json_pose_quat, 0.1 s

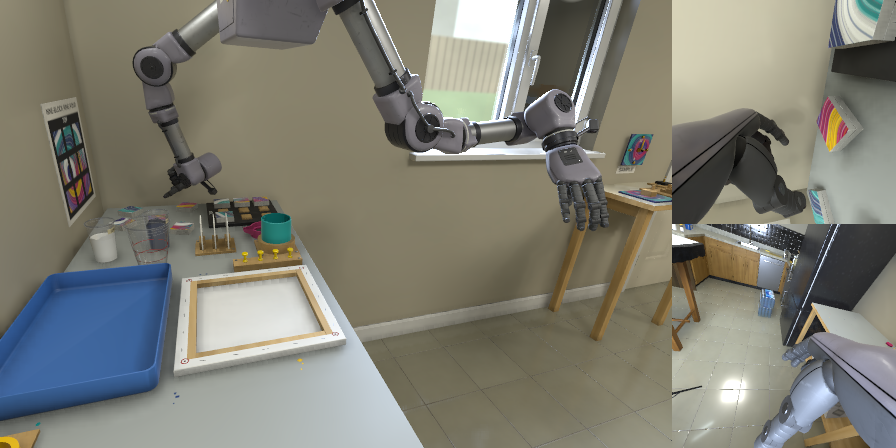R 557 -412 251, 28 -10 -95, -47 -88 -5, 96, tips 15 -12 123, 26 105 124, 5 106 125, -16 106 122, -40 102 103. L -238 496 81, -77 24 -60, -21 -97 -13, 44, tips 15 -6 124, 24 -87 126, 5 -43 74, -11 -40 66, -27 -38 60. Base. Camera -204 -852 474, 39 84 -37, 92 -39 6
{"right": {"position": [0.557, -0.412, 0.251], "rotation": [0.014, 0.958, -0.244, 0.150], "gripper": 0.096, "thumb": [0.015, -0.012, 0.123], "index": [0.026, 0.105, 0.124], "middle": [0.005, 0.106, 0.125], "ring": [-0.016, 0.106, 0.122], "little": [-0.040, 0.102, 0.103]}, "left": {"position": [-0.238, 0.496, 0.081], "rotation": [0.103, -0.891, 0.066, 0.438], "gripper": 0.044, "thumb": [0.015, -0.006, 0.124], "index": [0.024, -0.087, 0.126], "middle": [0.005, -0.043, 0.074], "ring": [-0.011, -0.040, 0.066], "little": [-0.027, -0.038, 0.060]}, "base": [0.000, 0.000, 0.000]}

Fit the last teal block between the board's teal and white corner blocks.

{"right": {"rotation": [0.014, 0.958, -0.245, 0.151]}, "left": {"position": [-0.294, 0.499, 0.078], "rotation": [0.111, -0.891, 0.091, 0.431], "thumb": [0.015, -0.005, 0.124], "index": [0.025, -0.087, 0.126], "middle": [0.005, -0.043, 0.073], "little": [-0.027, -0.037, 0.059]}}
